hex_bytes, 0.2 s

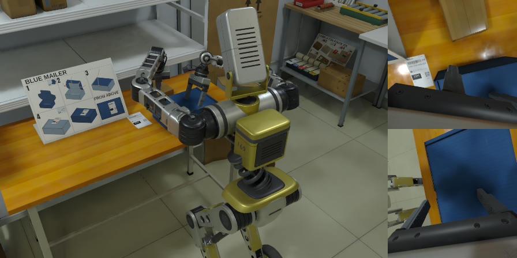R 1 929 1563, -27 90 -34, -55 15 82, 104. L -171 906 1640, -4 97 24, 99 0 16, 0. Base. Camera 1792, 0 57 82, 100 0 0

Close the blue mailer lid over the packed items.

7FD80280A8008008000BE800800800800800800FF5800800800
